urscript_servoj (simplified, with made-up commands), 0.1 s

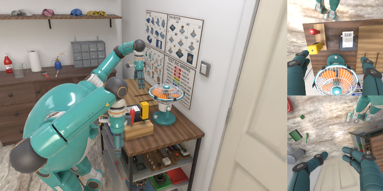R joints 143 103 -81 110 122 -115 -56, 361 -362 331, 1 0 -100, -17 99 -1, 36, tips 0 -27 145, 12 26 147, -12 26 146. L joints 147 93 -84 116 -52 108 171, 358 271 326, 0 0 -100, -37 93 0, 126, tips 0 75 146, 12 -74 146, -12 -74 147. Torso joints 413. Base. Camera 484 -912 821, -7 89 -44, 100 9 3
right: servoj([2.4886, 1.8030, -1.4206, 1.9233, 2.1210, -2.0077, -0.9818])
right: rq_move(183)
right: set_thumb([0.000, -0.027, 0.145])
right: set_index([0.012, 0.026, 0.147])
right: set_middle([-0.012, 0.026, 0.146])
left: servoj([2.5662, 1.6188, -1.4724, 2.0164, -0.9144, 1.8800, 2.9797])
left: rq_move(0)
left: set_thumb([0.000, 0.075, 0.146])
left: set_index([0.012, -0.074, 0.146])
left: set_middle([-0.012, -0.074, 0.147])
set_torso([0.413])
set_base([0.000, 0.000, 0.0000])

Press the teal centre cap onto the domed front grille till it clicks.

halt
